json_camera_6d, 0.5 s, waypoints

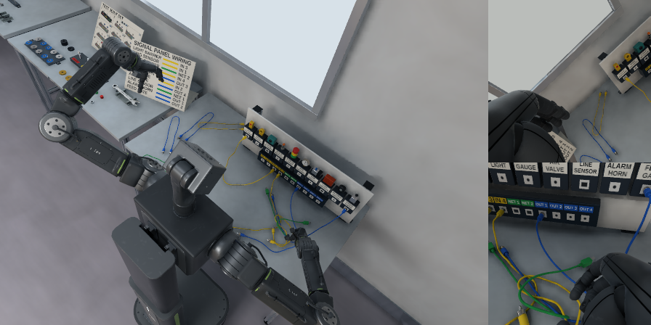R 199 314 1394, -59 17 79, 72 -34 60, 14, tips 14 21 90, 14 58 92, 5 37 62, -8 34 55, -18 33 50. L -345 -288 1173, -13 60 79, -66 55 -52, 81, tips 13 10 103, 18 -89 104, 3 -90 105, -11 -90 102, -24 -88 86. Base. Camera 1390, 13 -60 -79
{"right": {"position": [0.199, 0.314, 1.394], "rotation": [-0.368, -0.927, -0.074, 0.723, -0.335, 0.604], "gripper": 0.014, "thumb": [0.014, 0.021, 0.090], "index": [0.014, 0.058, 0.092], "middle": [0.005, 0.037, 0.062], "ring": [-0.008, 0.034, 0.055], "little": [-0.018, 0.033, 0.050]}, "left": {"position": [-0.345, -0.288, 1.173], "rotation": [0.745, 0.585, -0.322, -0.656, 0.549, -0.518], "gripper": 0.081, "thumb": [0.013, 0.010, 0.103], "index": [0.018, -0.089, 0.104], "middle": [0.003, -0.090, 0.105], "ring": [-0.011, -0.090, 0.102], "little": [-0.024, -0.088, 0.086]}, "base": [0.000, 0.000, 0.000]}

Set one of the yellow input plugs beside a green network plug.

{"right": {"position": [0.168, 0.373, 1.465], "rotation": [-0.660, -0.667, -0.345, 0.403, -0.702, 0.588], "gripper": 0.015, "thumb": [0.014, 0.021, 0.090], "index": [0.014, 0.059, 0.092], "middle": [0.005, 0.037, 0.062], "ring": [-0.008, 0.034, 0.055], "little": [-0.017, 0.032, 0.050]}, "left": {"position": [-0.345, -0.288, 1.173], "rotation": [0.745, 0.585, -0.322, -0.655, 0.549, -0.519], "gripper": 0.081, "thumb": [0.013, 0.010, 0.103], "index": [0.018, -0.089, 0.104], "middle": [0.003, -0.090, 0.105], "ring": [-0.011, -0.090, 0.102], "little": [-0.024, -0.088, 0.086]}, "base": [0.000, 0.000, 0.000]}
